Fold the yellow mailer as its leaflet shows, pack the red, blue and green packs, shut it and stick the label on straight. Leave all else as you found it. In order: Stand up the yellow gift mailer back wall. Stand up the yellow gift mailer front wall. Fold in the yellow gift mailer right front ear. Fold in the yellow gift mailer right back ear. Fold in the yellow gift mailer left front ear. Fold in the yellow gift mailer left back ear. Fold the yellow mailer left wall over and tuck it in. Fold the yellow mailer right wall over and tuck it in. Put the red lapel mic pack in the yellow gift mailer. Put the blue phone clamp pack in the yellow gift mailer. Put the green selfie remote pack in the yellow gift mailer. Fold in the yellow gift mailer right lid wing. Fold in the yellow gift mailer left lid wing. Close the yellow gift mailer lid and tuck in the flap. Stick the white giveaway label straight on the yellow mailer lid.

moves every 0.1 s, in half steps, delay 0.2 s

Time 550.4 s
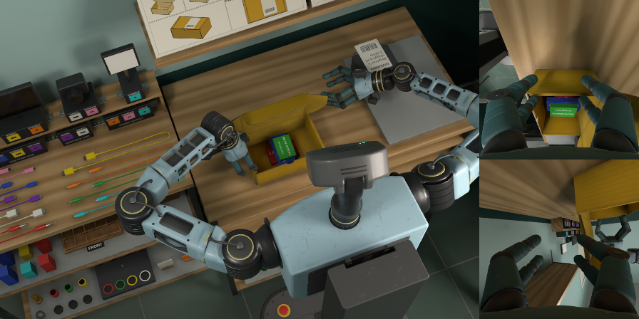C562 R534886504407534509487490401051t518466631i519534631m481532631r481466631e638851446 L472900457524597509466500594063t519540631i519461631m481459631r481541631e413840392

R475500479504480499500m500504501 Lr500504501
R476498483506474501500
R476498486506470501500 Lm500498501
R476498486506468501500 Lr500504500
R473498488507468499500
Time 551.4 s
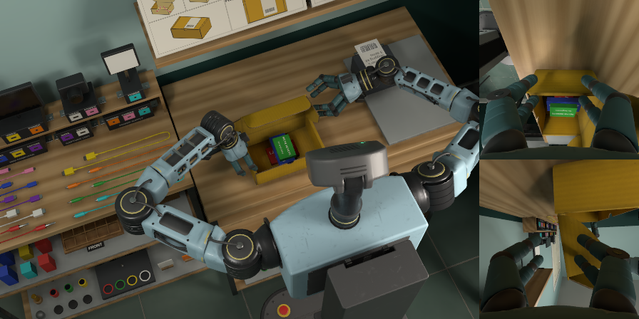C562 R525886495409534479522497402052t518466631i519534631m481533631r481466631e629855454 L472900457524597508466500594063t519540631i519461631m481459632r481540631e413839392

Lr500503500
R497500500500500500500
Lm500500501
Rm500503501
Rm500502501
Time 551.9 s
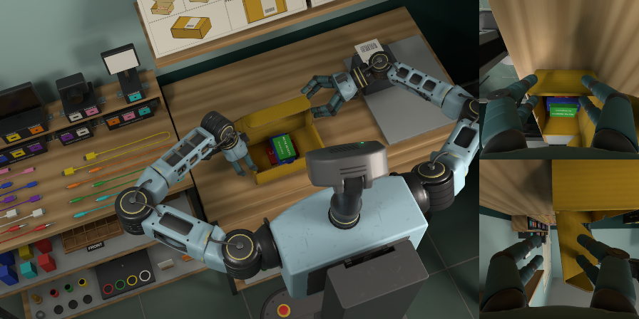C562 R522886494411534471530499405052t518466631i519534631m481536631r481466631e625856457 L472900457524597509466500594063t519540631i519461631m481459631r481541631e413840392

R496500495t500506501i500494500m500496501r500506500
R488500481502496499500t500512500i500488500m500489500r500512500
R477502467502494499500t500512500i500488500m500488500r500512500 Lr500502501
R464502467503494500500t500512500i500488500m500487500r500512500
R456502476t500505500i500490500m500488500
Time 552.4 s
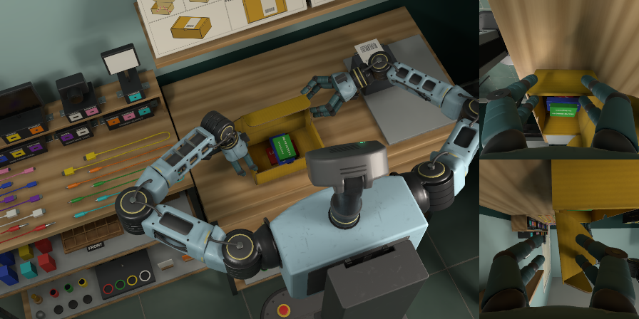C562 R522886493411534471531499405042t518472631i519530631m481532632r481470631e625856457 L472900457524597508466500594063t519540631i519461631m481459631r481541631e413840392

R454500487t500499500i500495500m500495500r500505500 Lm500500501
R454500490t500501500m500498499
R459500494t500514495i500484493m500485494r500518493 Lm500501501
R468500498t500525489i500468482m500466482r500534481 Lr500502501
R477500500t500530483i500461471m500458471r500542470
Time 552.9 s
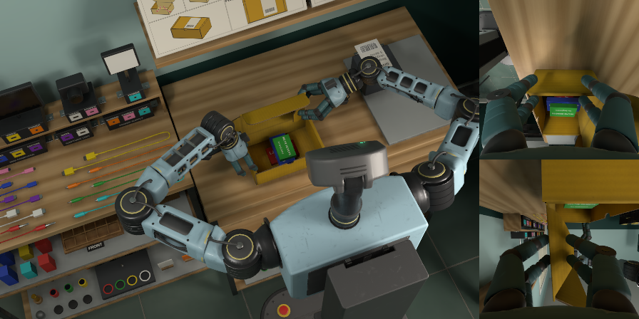C562 R514886489412534468534501406023t518479631i519517631m481520631r481481631e621858459 L472900457524597509466500594063t519540631i519461631m481459631r481541631e413839392

R486500501t500520489i500474482m500469479r500527481 Lr500501501
R488502501t500515493i500479487m500474485r500523486
R490502503t500513494i500482489m500477487r500520488 Lr500501500
R490502503t500511495i500483490m500479489r500518490 Lm500502501
R491502505t500510496i500485491m500481490r500516491
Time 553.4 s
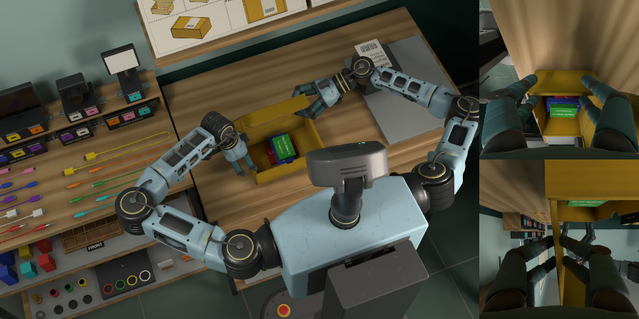C562 R510886489412535469534501406000t518489627i519506626m481511628r481493627e618858460 L472900457524597509466500594063t519540631i519461631m481459631r481541631e413839392

Ri500486492r500515492
Rt500509496m500482491 Lr500500501
Rt500509497i500487493m500483492r500514493 Lr500499501
Rm500484492
hold
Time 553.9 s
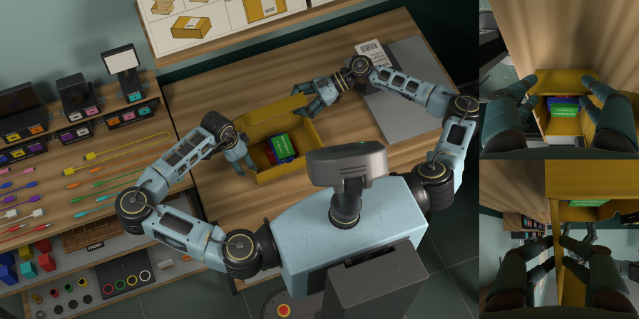C562 R509886490412535469534500406001t518489628i519506626m481511628r481492628e617858461 L472900457524597509466500594063t519540631i519461631m481459631r481541631e413840392

Rt500506498i500491496m500488495r500510496
R502500496t500502499i500497498m500496498r500504498 Lm500503500r500498500
R510500497t500499500i500501500m500501500r500499500
R522500498t500497500i500503500m500503500r500497500
R531500501t500496500i500505500m500505500r500495500 Lm500504501
R538500503t500481501i500523503m500520502r500479502
R543500507t500471501i500528504m500530501r500468501 Lr500498501
R551502510t500473501i500525504m500531500r500467500 Lm500504501r500497501
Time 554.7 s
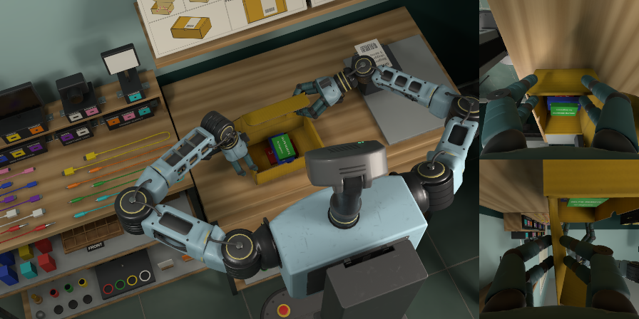C562 R512886490412535469534501406009t518484629i519509627m481515629r481487629e620858460 L472900457524597509466500594063t519540631i519461631m481459631r481541631e413840392

R558502513499500498500t500489500m500516500r500485500 Lm500504501
R559504507503500490500t500500501i500508501m500502501r500498501
R553506499507500479500t500504501i500504500m500496501r500504501 Lr500496501
R537510486513498462500m500496501 Lr500496500
R524512476518498445500e514448502 Lm500505501
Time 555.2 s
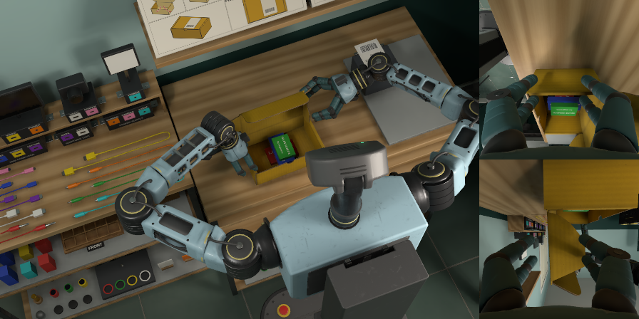C562 R523886492412536469533500406064t518457630i519537631m481544630r481457630e626856456 L472900457524597509466500594063t519540631i519461631m481459631r481541631e413840392

R515514468522498434500
R513516464525500432500 Lr500495500
R513516464527500431500
R511516466527500431500
R511516466526500429500 Lm500506501
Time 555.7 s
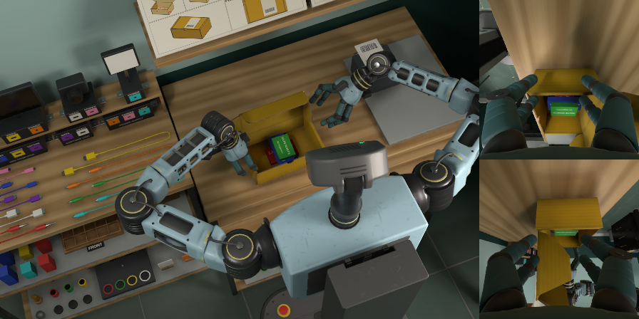C562 R530890487433570475534500406064t518460631i519539631m481540631r481460631e629847456 L472900457524597509466500594063t519540631i519461631m481459631r481541631e413839392

R510516467524500433500 Lr500494501
R507512477517500454500
R501506489509500475500
hold
hold
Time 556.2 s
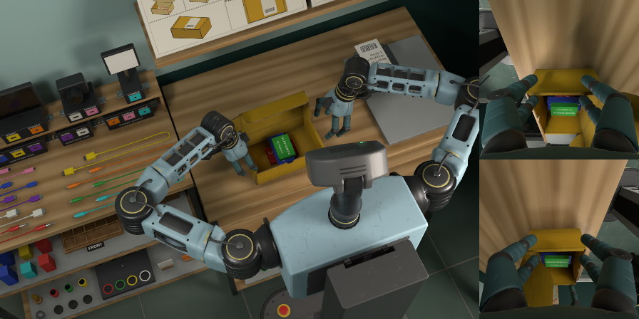C562 R534894481474596491534501406064t518460631i519540631m481540631r481460631e621840462 L472900457524597509466500594063t519540631i519461631m481459631r481541631e413839392

Lm500507501r500493500
R496502498 Lt500495500i500505500m500508501r500492500
R483516498500496500500 Lm500506500r500494500
R470532498500494500500 L498512497t500495500m500505500r500495500
R470536498 L496500495500498503500
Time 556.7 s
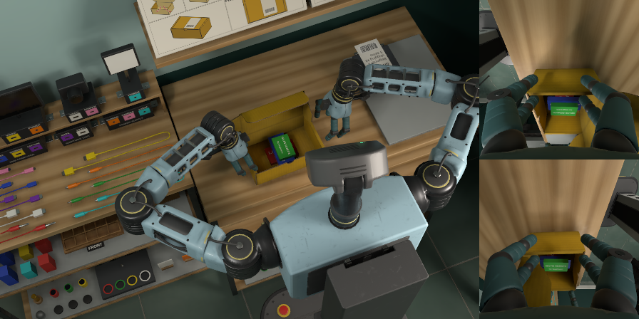C562 R534895480478597492534500406064t518460631i519540631m481540631r481460631e619840463 L472900457524597509466500594059t519538631i519462631m481459631r481541631e413839392

R480530500 L489488493500494503500m500505500
R490522500 L470472481500492500500
R498520497m500499500 L450458468503490495500t500499500i500501500m500501500r500499500
R499520496 L437458468510482477500t500496500i500507499m500506500r500495500
Rm500498501 L434468478516470459500t500500499i500501500m500502500r500497500
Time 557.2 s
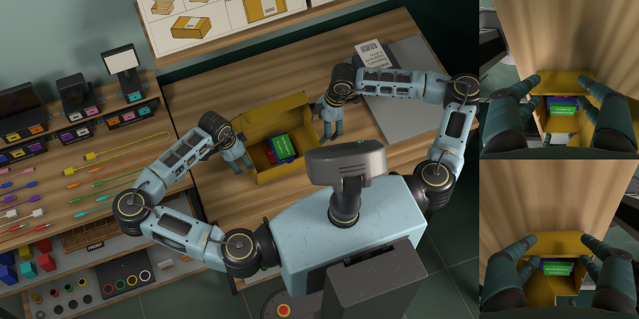C562 R529900481478597491536500407064t518460631i519540631m481542631r481461631e615842465 L470898456523597509464500593053t519534631i519465631m481463631r481537631e412839390

L436476487521462446500t500501500i500499500m500502500r500498500
L439480494523460441500
Rr500500501 L441478506527460441500
Rm500498502 L440476524533462441500
L437474549539466443500
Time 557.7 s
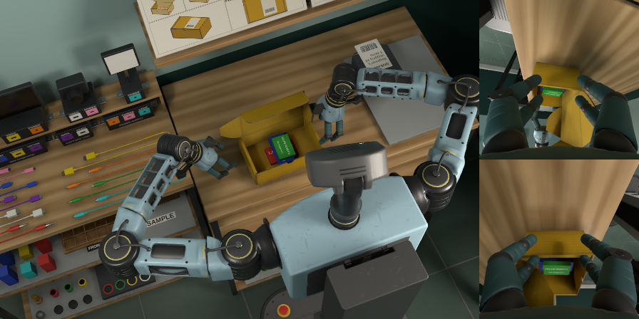C562 R529900481477597491536500407064t518460631i519540631m481541630r481460630e615842465 L456890452549582530443504582051t519534631i519466631m481466631r481534631e406840365

Rr500500502 L436474574544470445500
Rm500498502 L444478587543474454500
L456486590536478462500
Rm500497501 L482496583523486477500e498518555
Rm500497501r500500501 L504504570
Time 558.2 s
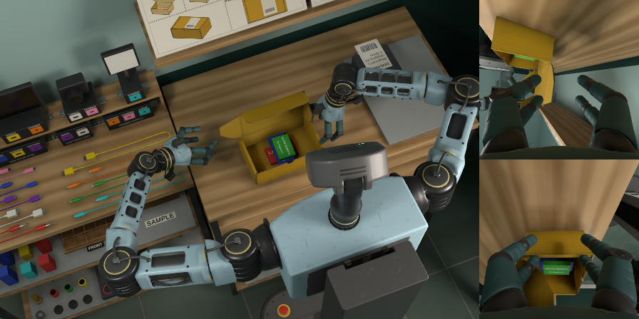C562 R529900481477597491536500407064t518460631i519540631m481541631r481460631e615842465 L444884466565544562428509569052t519534631i519466631m481466631r481534631e407843356

L524506547505498496500
L535508521
Rm500496501 L536506497
L533506484
L531504478
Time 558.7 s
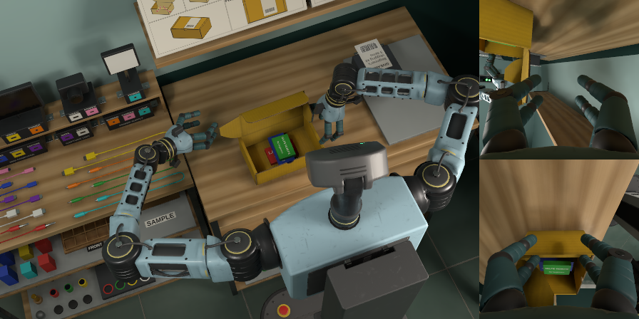C562 R529900481476597491536500407064t518460631i519540631m481541631r481460631e616842465 L446884477565534568425510566052t519534631i519466631m481466631r481534631e407846366

L531504478m500499500
Rm500495501 L535504483
L540504486
L542504492498504501500i500498500m500497501
L539502495501510502500
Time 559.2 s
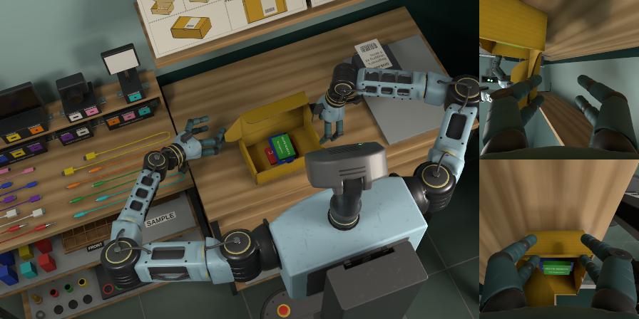C562 R529900481477597491536500407064t518460631i519540631m481541631r481460631e616842465 L452885472565534568425510566051t519534631i519467631m481468631r481534631e407846362

L532500498502518503500
L528500501504526505500m500498500
L527500505504530505500
Rm500494502 L526498507505532503500m500496500
Rm500494501 L527498509505532503500
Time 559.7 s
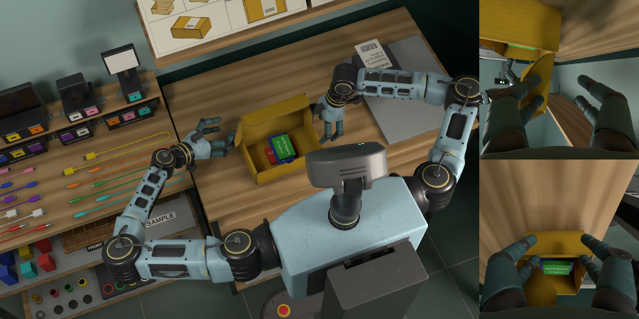C562 R529900481476597491536500407064t518460631i519540631m481541631r481460631e616842465 L460885471571534561433507574052t519534631i519466631m481468631r481534631e407846365

L529498511505534503500m500494501
L530498512507534505500m500493501
L528498513505530503500
L520498510504520502500m500493501
Lm500494500
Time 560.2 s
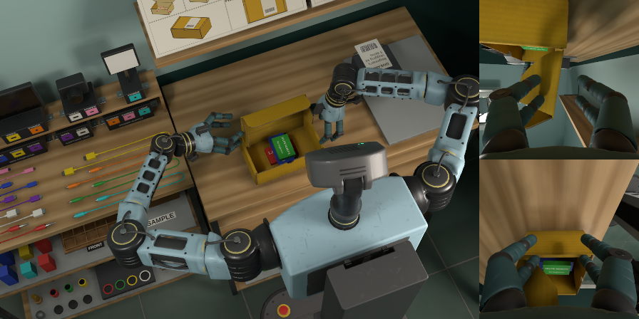C562 R529900481477597491536500407064t518460631i519540631m481541631r481460631e616842465 L466885473584534543454502589052t519534631i519466631m481468631r481534631e408849375

Rm500493501r500499500 L504500502501504502500
L501500502
Rr500500501 Lm500499500
Rr500500501 L503502500t500494500i500506500m500504500r500494500
L519502495500504500500t500488500i500512500m500511500r500488500
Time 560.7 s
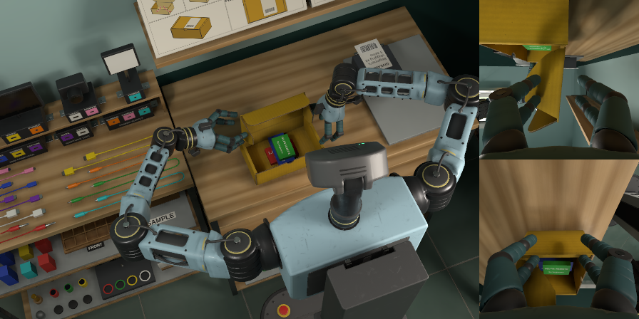C562 R529900480477597491536500407064t518460631i519540631m481540631r481459631e616842465 L468885474586534537460500592052t519534631i519466631m481462631r481534631e409849379

Rr500501500 L538504490500506500500t500488500i500512500m500512500r500488500
L547502498t500488500i500512500m500512500r500487500
L544502511t500495500i500511500m500512500r500492500
Rr500501501 L543500519500502500500t500499500i500506500m500512500r500494500
L540500522t500498499i500501499m500501499r500498499
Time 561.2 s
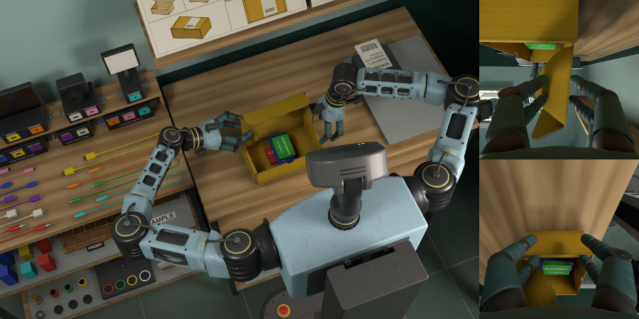C562 R529900480477597490536499407064t518460631i519540631m481540631r481460631e615842465 L473885473587534535463500593028t519523632i519479631m481473631r481521631e410850380

R499520498503500498500 L532500521t500485495i500517493m500513495r500481492
L525502519t500474488i500533481m500529485r500465480
L517502515t500469482i500540470m500541473r500458469
Rm500492501 L511500511t500479488i500528479m500531480r500473481
R498520497 L509500511t500484492i500524484m500526485r500477486
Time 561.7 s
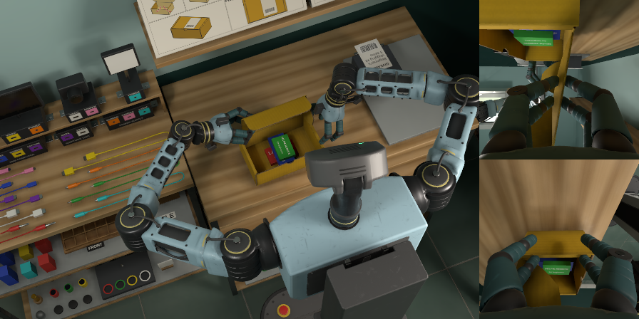C562 R529900481477597490537500407064t518460631i519540631m481541631r481460631e615842465 L480885477587534534463500593001t519511628i519494627m481487628r481506626e411851386

L506502511t500486494i500522486m500524487r500479488
Rr500501501 L504502512t500487494i500521487m500522488r500481489
L504504512t500487495i500520488m500521490
Lt500488495i500519488m500519490r500482490
Rr500502501 Lt500489495i500519489m500518491r500483491
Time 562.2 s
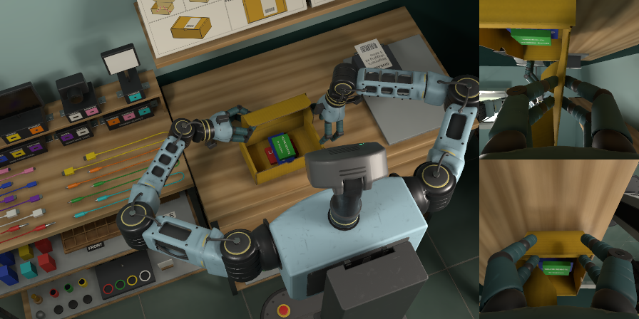C562 R530900480477597491536500407064t518460631i519540631m481540631r481459631e616842465 L480885479587534534463500593001t519511627i519493627m481487627r481507627e412851388

Lt500490496i500518490m500517492r500485492
Lt500491496m500516493
Li500517490r500486493
L507502502t500493497i500513493m500512495r500489495
Rr500503502 L503502498t500498499i500505498m500504498r500496498
L497502492t500501500i500499500m500499500r500501500e495492491
L487502487t500503500i500497500m500497500r500503500
L479500483t500504500i500495500m500495500r500504500
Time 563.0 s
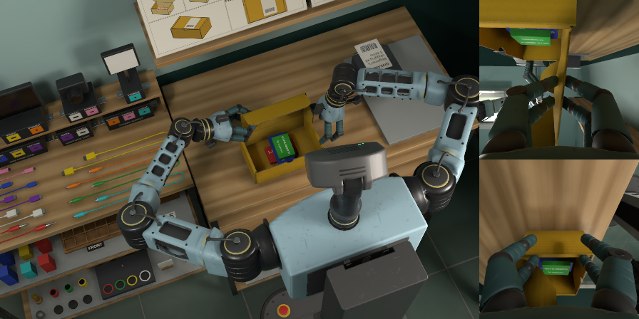C562 R529900480477597491536500407064t518460631i519540631m481540631r481460631e616842465 L480885479587534535463500593003t519512628i519493627m481487628r481508627e412851388

Rr500502501 L468500479t500519502i500477503m500480502r500523502
L461502477t500528502i500473504m500471502r500532502
Rm500492501 L452502474t500526501i500477503m500470501r500534500
Rr500503500 L448502472t500510501i500486502m500486501r500515501
L446498474493496498500t500499500i500493500m500498500r500502500
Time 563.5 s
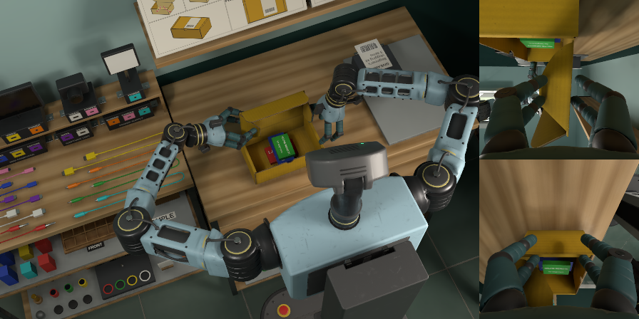C562 R529900480476597491536501407064t518460631i519540631m481540631r481460632e616842465 L474885475587534535463500593048t519535631i519471630m481465630r481532630e410850384

L451490480485492494500m500507500r500496501
L465474492469482486500i500498500m500506500r500496501
L478458505455474479500
L489448511446468476500
L491446515442466475500
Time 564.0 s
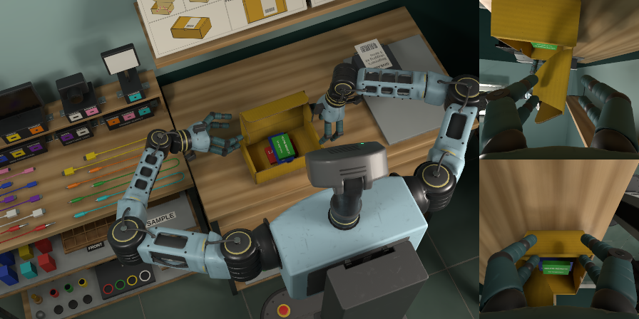C562 R529900480476597491536500407064t518460631i519540631m481540631r481460631e616842465 L464882470587534537457513589061t519539631i519462631m481460631r481540631e408848377

L491446515442466475500
L491446515442466475500
L491444515442466475500
L493448513445468475500
Rr500504501 L493464511462478481500
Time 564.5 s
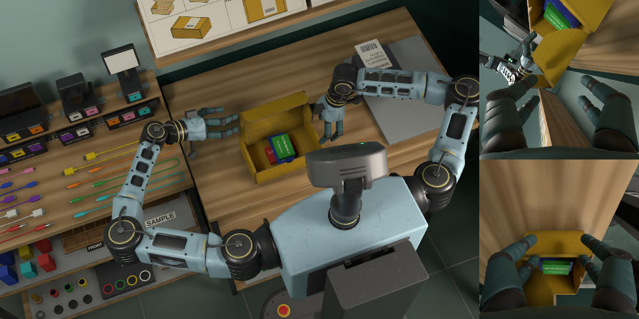C562 R529900480476597491536500407064t518460631i519540631m481540631r481460631e615842465 L462870474583536543444556561062t519539631i519461631m481461631r481539631e407842375

L497482505480488490500
hold
hold
hold
Rm500491500
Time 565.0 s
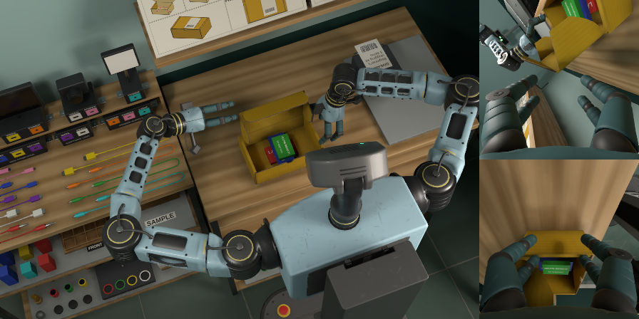C562 R529900480476597491536500407064t518460631i519540631m481540631r481460631e616842465 L461864475580538546444573539062t519539631i519461631m481461631r481539631e407839374

hold
L498502501
L498504504
hold
Rr500505501
L498502501
Rm500491501
